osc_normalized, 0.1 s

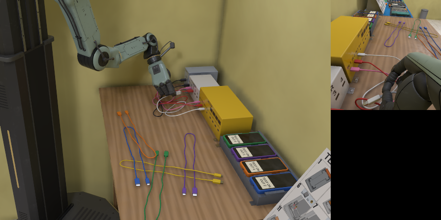R 347 403 50, 43 25 -87, 34 -93 -10, 0, tips 21 51 129, 27 63 132, 8 55 75, -14 52 67. Base. Camera 820 -1055 830, -29 82 -49, 93 36 5

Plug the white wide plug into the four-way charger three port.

[-0.013, -0.010, 0.003, 0.000, 0.000, 0.000, 1.00, -0.004, -0.012, 0.009, -0.003, 0.012, 0.009, 0.000, 0.000, 0.000, 0.000, 0.000, 0.000, 0.000, 0.000, 0.000]
